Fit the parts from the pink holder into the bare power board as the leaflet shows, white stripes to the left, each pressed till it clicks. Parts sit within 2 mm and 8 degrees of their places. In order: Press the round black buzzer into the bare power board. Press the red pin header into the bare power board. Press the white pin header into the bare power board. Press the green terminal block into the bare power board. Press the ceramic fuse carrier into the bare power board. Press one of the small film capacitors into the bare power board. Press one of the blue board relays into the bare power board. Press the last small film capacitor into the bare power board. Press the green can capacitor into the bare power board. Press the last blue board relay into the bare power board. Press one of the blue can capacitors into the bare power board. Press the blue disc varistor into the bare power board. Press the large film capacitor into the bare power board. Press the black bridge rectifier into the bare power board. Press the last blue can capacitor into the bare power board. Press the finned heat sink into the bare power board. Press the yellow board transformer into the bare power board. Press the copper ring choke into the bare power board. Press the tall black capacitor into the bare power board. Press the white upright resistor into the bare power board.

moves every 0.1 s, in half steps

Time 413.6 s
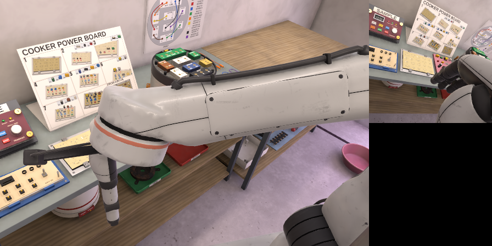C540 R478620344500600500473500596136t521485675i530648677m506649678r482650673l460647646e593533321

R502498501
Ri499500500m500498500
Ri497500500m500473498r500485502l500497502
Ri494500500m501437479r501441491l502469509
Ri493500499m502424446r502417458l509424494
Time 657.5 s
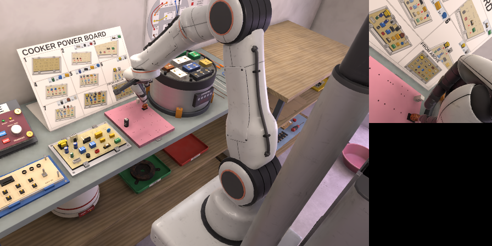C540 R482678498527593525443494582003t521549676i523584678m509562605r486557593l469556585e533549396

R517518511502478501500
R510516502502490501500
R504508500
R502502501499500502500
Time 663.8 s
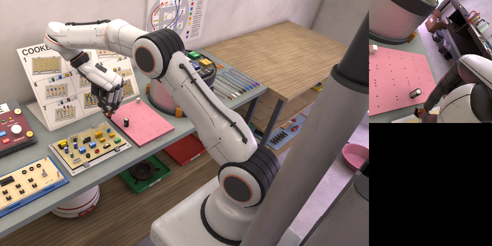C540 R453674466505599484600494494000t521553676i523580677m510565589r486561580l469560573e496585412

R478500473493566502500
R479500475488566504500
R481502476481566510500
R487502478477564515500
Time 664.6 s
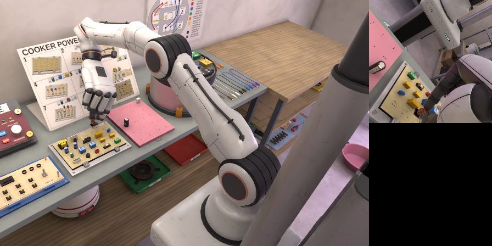C540 R444677456475592470567494426000t521553676i523580677m510565589r486561580l469560573e502591424

R504530501
R506520502
R504508500502500501500
hold
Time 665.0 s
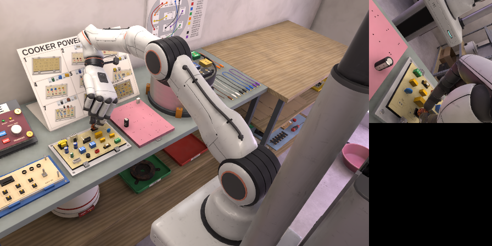C540 R444682456474591469566493425000t521553676i523580677m510565589r486561580l469560573e502593425

R502498501
hold
hold
R503502499
R504504501
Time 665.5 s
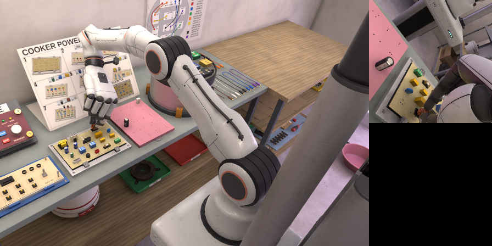C540 R444682456474591469566494425000t521553676i523580677m510565589r486561580l469560573e502592425

R504504501
R503504499
R501504498
R501504498
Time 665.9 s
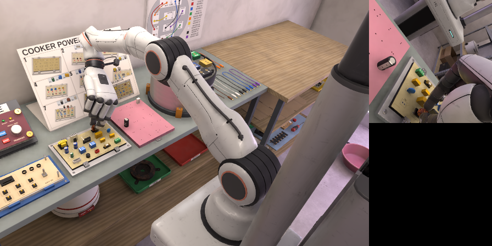C540 R444684456474591469566494425000t521553676i523580677m510565589r486561580l469560573e502593425

R503502499
R503502499
hold
R502500501
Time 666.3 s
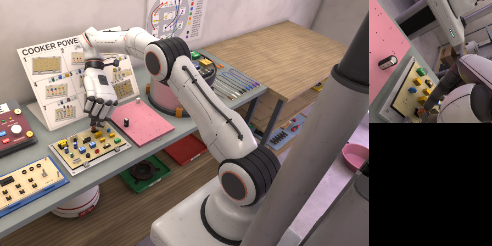C540 R444684457474591469566494425000t521553676i523580677m510565589r486561580l469560573e502593425

R503500499
R503500499
hold
hold
R503502499
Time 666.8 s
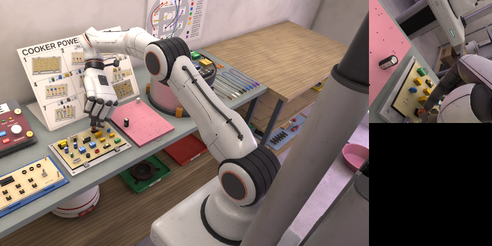C540 R444685457474591469566494425000t521553676i523580677m510565589r486561580l469560573e502594425

R501506498
R501508498
R503512499
R503514499
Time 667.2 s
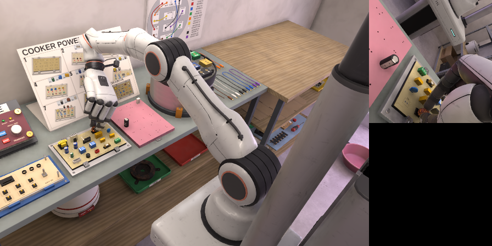C540 R444685457474591469566494425000t521554675i523580677m510565589r486561580l469560573e502594426

R501516498
R503514499t504512496
hold
R503504499
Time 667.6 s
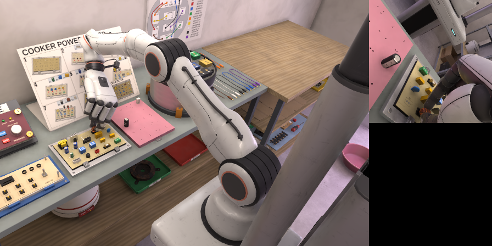C540 R444686457474591469566494425000t520554675i523580677m510565589r486561580l469560573e502595426

R503496499
R501496498
hold
R503496499
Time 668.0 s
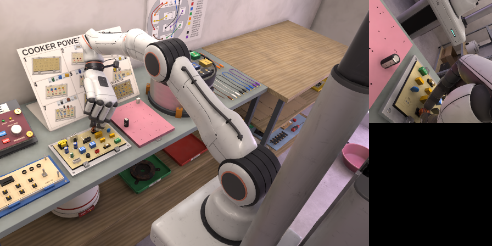C540 R444686457474591469566494425000t520554675i523580677m510565589r486561580l469560573e502594426

hold
Rt504511497i502489496
R503494499t504507498i501492497
R503492499t504505499i501494498
R503492499t503504500i500496499
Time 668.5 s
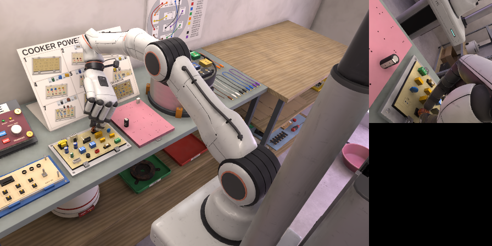C540 R444685456474591469566494425000t522552676i523580677m510565589r486561580l469560573e502594425

R503490499t502503499i500498499
R502490501t500502500i500499500
R502490501t499501499
R503486499i500499500
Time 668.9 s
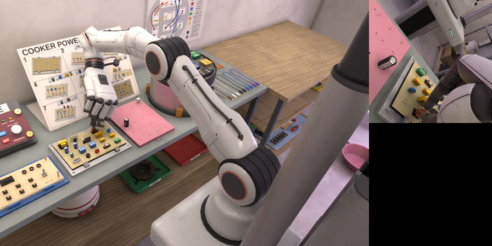C540 R444684457474591469566494425000t522553676i523580678m510565589r486561580l469560573e502593425

R503480499
R504474500500498500500t500498500i500502500m500500503r500499502l500499502
R507470503500494500500t500497501i500503500m500498507l501497504
R512480507500488500500t500497501i500503500m499498511r500498508l501497508
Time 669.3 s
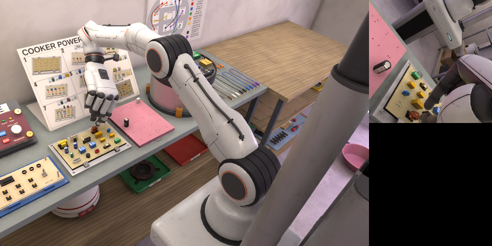C540 R445678457474591469568494427001t521551676i523583678m510563594r486559582l469557576e503591425

R519492511500482500500t500497501i500502501m499499505r500498506l500499505
R529500515501476498500i499501500m499500503r500499504l500499503
R533500519501472498500i499501500m500500503r500500503l500500502
R537500520501468498500r500500503l501500502
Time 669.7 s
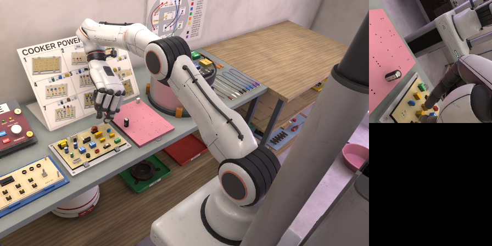C540 R452678461481592465581494441003t521549677i522584678m509562600r486558589l469556581e502593425

R538502523503466499500m500500503r500500503l501500502
R537500520503466499500m500500503r500500503l501500502
R537500520503466497500m500500503r500500503l500500502
R537500520503466497500m500500503l500499502
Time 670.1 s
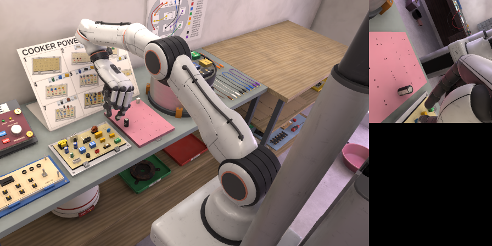C540 R460678466490592462593495463003t521549677i522585678m509562604r486558593l469556584e502592425

R539500521501466498500r500499501
R538498518501468498500r500499501
R534500517503472497500l501500500
R527504514503476499500
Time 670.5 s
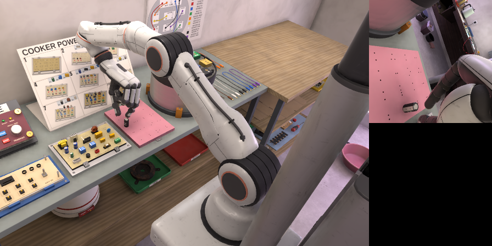C540 R468678470500592462599495486003t521549677i522585678m509562605r486557594l470555585e502589423

R522506510503480499500
R513510505503490499500
R506512500503496499500
hold
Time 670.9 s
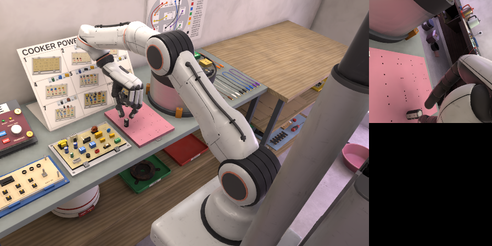C540 R470681472503593463600494493003t521549677i522585678m509562605r486557594l470555585e503587422

hold
hold
R500504500t500496500i500504500
R500510500
R501518498498500499500
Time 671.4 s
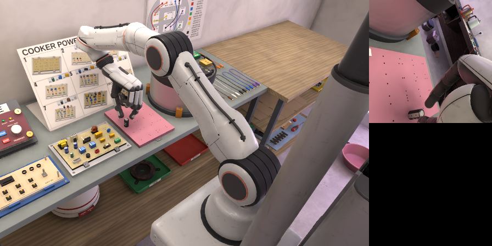C540 R470682472503593463600494493008t521546677i522587678m509562605r486557594l470555585e502588422

R503522499
R503520499i499501500
R503510499
R503504499
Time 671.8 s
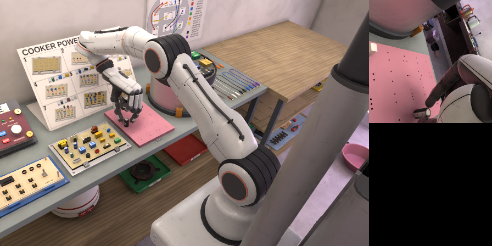C540 R470686472503593462600494493009t521545677i522588678m509562606r486557594l470555585e501590423

hold
hold
Rt500503500i500498500
Rt500505500i500496500
Rt500505500
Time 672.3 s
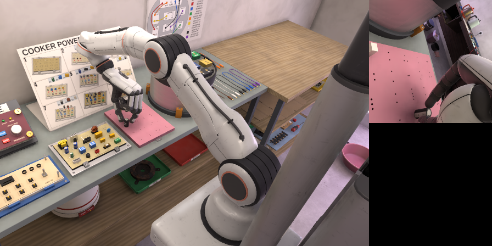C540 R470686472503593462600494493005t521548677i522586678m509562605r486557594l470555585e502590423

Rt500504500i501496500
Rt500501500i500499500
Rt500506498i501494498m500500498r500501498l500500499
Rt501511496i502489496m500499495r500500496l501500496
Rt501514496i502487496r500500496
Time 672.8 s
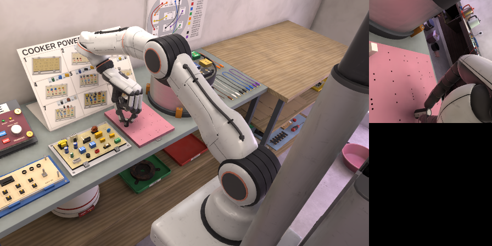C540 R470686472503593462600494493001t522550676i523584678m509562602r486557591l470556582e502590423

Rm500500495r500500496l501501496
Rt501514496i502487496m500500495r500500496l501501496
Rr500500496
Ri502486495m500500496r500501496l500501497
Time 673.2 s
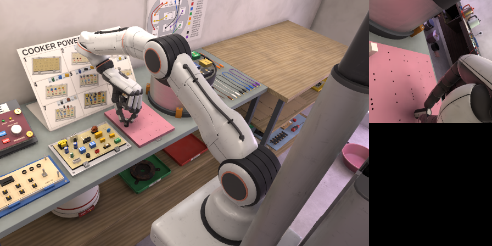C540 R470686472503593462600494493001t522550676i523584678m509562597r487557586l471557577e502590423

Rm500500496r499501496l500501497
Rt502515495m500500496r499501496l500501497
R501490498m500500496r499501496l500501497
R501476498
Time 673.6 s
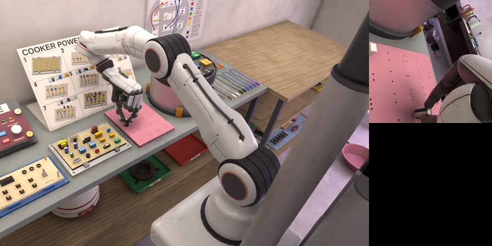C540 R470685472503593462600494493001t522551676i523583678m509562592r486558581l469558573e502590423

R499458497502498501500m500501497r500502498l500501498
R494446493499492502500
R483448487500480500500
R475462482500468500500m500501499r499502499
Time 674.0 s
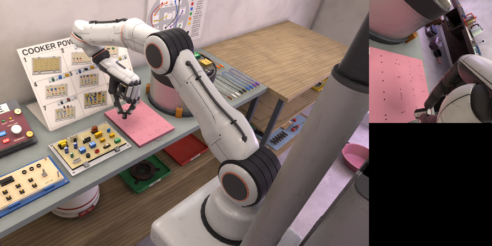C540 R467674470506593463600495503001t522551676i523584678m510563589r486560580l469559572e502585420

R463480473498456499500
R456492469499446497500
R451498465501440498500
R449498466502438501500
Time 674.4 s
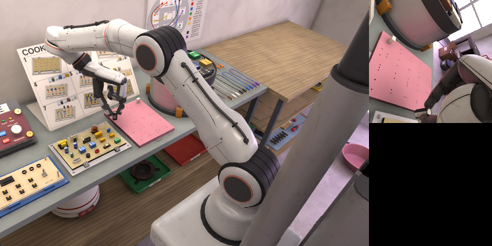C540 R458673464522592468590494543002t522551676i523584678m510564589r485561579l469559572e497581410

R448498463502438501500
R448498461502436501500
R450498462502436501500
R451496465502438501500
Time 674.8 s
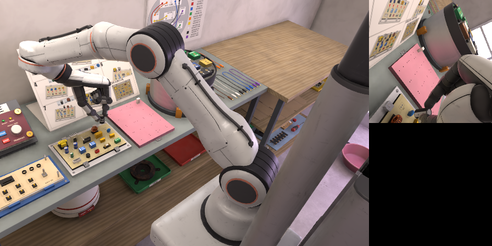C540 R447673456535592482559493580002t522551676i523584678m510564589r485561579l469559572e495574397

R452498463502438501500
R454498464501440503500
R459498467501446503500
R467498473501456503500
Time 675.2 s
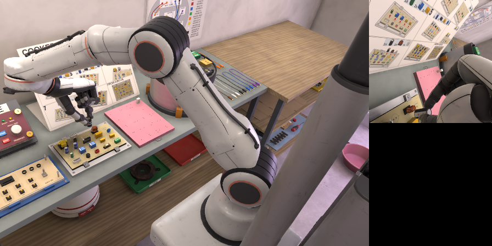C540 R437673450540592498520493598002t522551676i523584678m510564589r485561579l469559572e497567387

R478508479501470503500
R487516489500482504500
R497530497
R501536498499498502500
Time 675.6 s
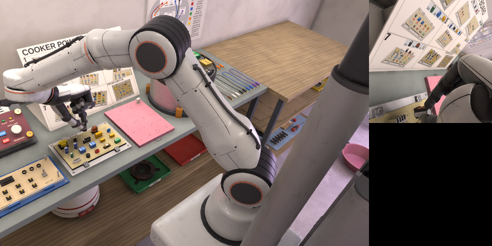C540 R435678448539592503509493599002t522551676i523584678m510564589r485561579l469559572e497566384

R503532499
R503518499
R502506501
hold
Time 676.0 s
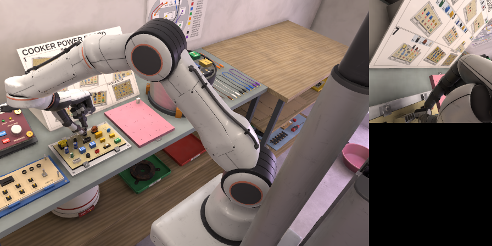C540 R434682448539592503508493599002t522551676i523584678m510564589r485561579l469559572e495568385

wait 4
R504498500
hold
hold
R502498501
hold
hold
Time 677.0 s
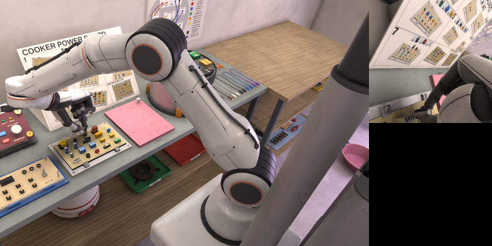C540 R435682448539592503508493599002t522551676i523584678m510564589r485561579l469559572e495568385

R504500501499498502500
R504502501499496502500
R503502499
R503502499
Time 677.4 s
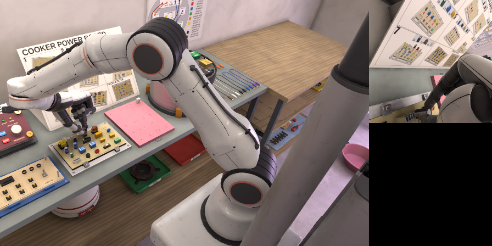C540 R435683448538592504507493600002t522551676i523584678m510564589r485561579l469559572e496567385

R502504501
R504504501
R503502499
R503502499
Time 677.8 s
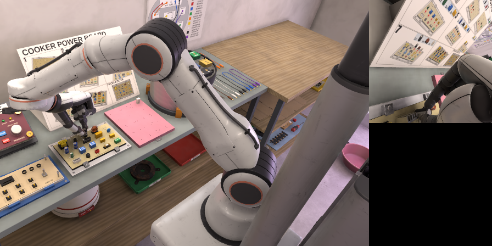C540 R435684448538592504507493600002t522551676i523584678m510564589r485561579l469559572e496567385

hold
hold
hold
R502502501
R502506501
